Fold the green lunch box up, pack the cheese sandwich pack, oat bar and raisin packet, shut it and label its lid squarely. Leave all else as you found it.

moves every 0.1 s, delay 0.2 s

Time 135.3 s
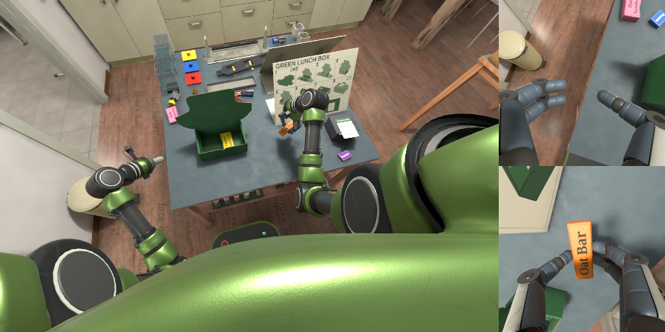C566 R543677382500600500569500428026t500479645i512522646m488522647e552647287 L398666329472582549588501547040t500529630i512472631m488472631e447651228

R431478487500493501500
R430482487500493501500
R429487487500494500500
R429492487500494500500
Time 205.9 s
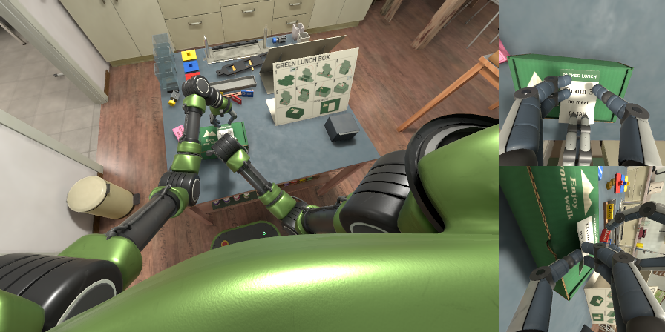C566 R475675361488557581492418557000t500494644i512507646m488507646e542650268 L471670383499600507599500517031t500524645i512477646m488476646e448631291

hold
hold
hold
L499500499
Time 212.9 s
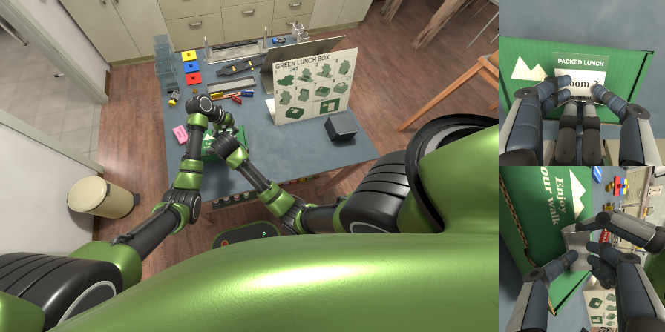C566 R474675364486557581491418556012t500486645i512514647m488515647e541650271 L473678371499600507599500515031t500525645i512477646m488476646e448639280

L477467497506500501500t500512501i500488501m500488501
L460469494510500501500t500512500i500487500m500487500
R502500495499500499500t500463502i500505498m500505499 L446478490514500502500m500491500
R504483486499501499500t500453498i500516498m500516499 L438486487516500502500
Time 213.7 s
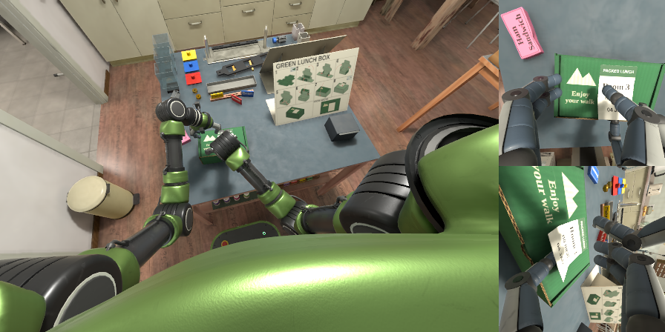C566 R476669359487557581491418557061t500452646i512530645m488529645e542650269 L451667367497596527599499515060t500540645i512462647m488463647e442643270

R554479467t500517502i500498502 L446492488515500503500
R555482468t500521502m500499501 L464495492
R546485473t500517501
R531490482
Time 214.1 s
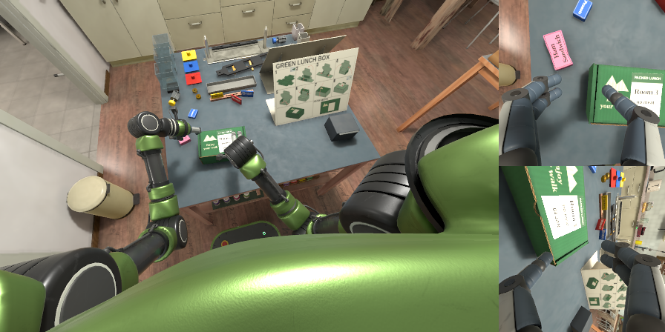C566 R490662349488558581491418557067t500451645i512536647m488535646e551651261 L432664363494590544599499515060t500539645i512462647m488462647e437647260

Rt500504500
hold
hold
hold
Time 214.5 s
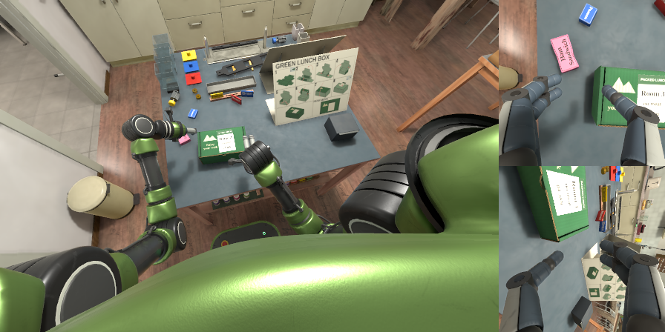C566 R500659344488557581492418557053t500464646i512534647m488534647e558650253 L429663363493588546599500515059t500539645i512462647m488462647e436647258

R500500499
hold
hold
R500501500
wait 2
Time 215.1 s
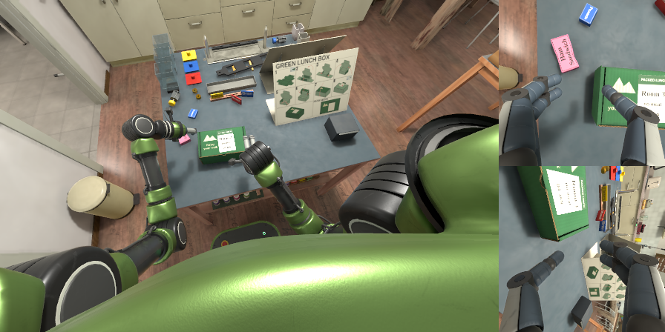C566 R500659343488557581492418557053t500464646i512534647m488534647e559650252 L429663363493589546599500515059t500539645i512462647m488462647e437647258

R501500499
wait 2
L518503498496500499500t500492500i500508500m500509500
L536506496491500499500t500488500i500512500m500512500
L551509495487500498500t500488500i500512500m500512500
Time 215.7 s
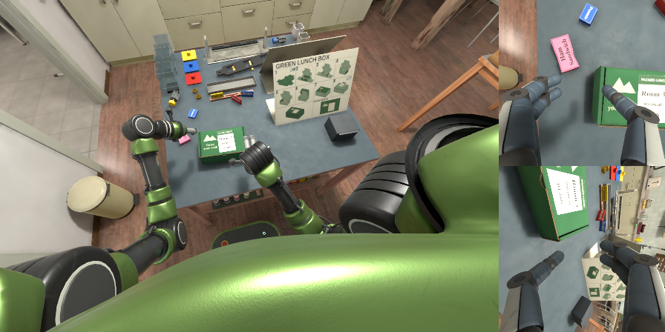C566 R500659344488557581492418557053t500464646i512534647m488534647e559650252 L429663363493589546599500515059t500539645i512462647m488462647e437647258

L557510494485500498500t500496499i500503499m500504499
L559510493485499498500t500485496i500511497m500512497
L559510493485500498500t500497499i500503499m500503499
L559510493485500497500t500488497i500510498m500510498
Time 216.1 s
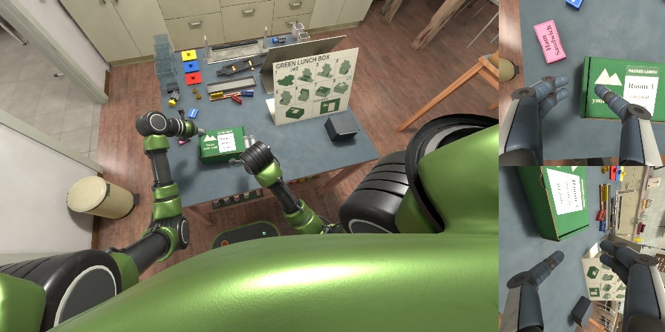C566 R500659344488557581492418557053t500464646i512534647m488534647e559650252 L441666362495593536599500515037t500527645i512473646m488474647e439647260

L559510493485500497500t500505502i500498501m500497501
L559511493485499497500t500505502
L556511493485499498500i500496502
L541511495489500498500
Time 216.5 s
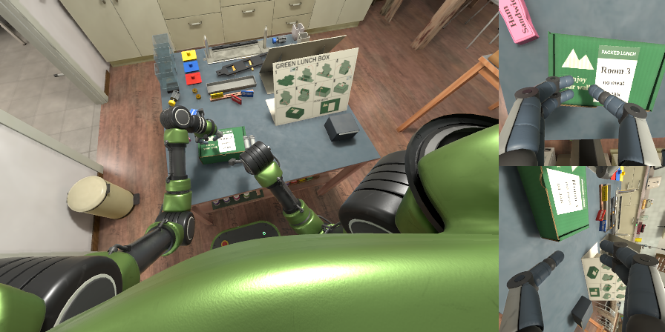C566 R500659344488557581492418557053t500464646i512534647m488534647e559650252 L457669360496597522599500515020t500518643i512480645m488481645e444645265

L524512496
L509513498
L502513498
L500514499
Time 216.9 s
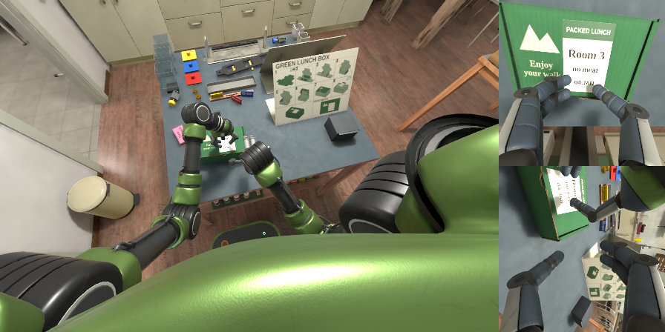C566 R500659343488557581492418557053t500464646i512534647m488534647e559650252 L474673358498600507599500516031t500525645i512476647m488477646e448644269

L500513499
L500509499
L500505499
hold
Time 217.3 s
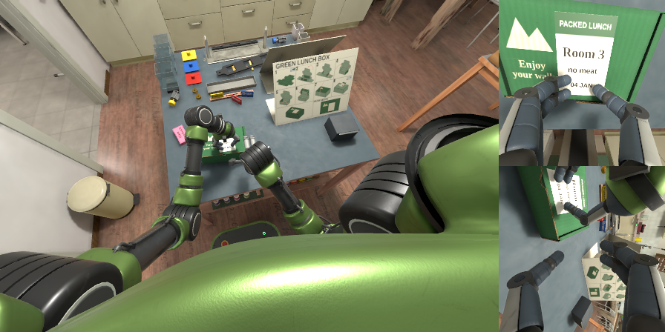C566 R500659344488557581492418557053t500464646i512534647m488534647e559650252 L475677357499600506599500515031t500525645i512476647m488477646e448644268

Lm500500501
hold
hold
L499489499t500510501i500491500m500490501
L496477499501500500500t500522500i500483500m500478500
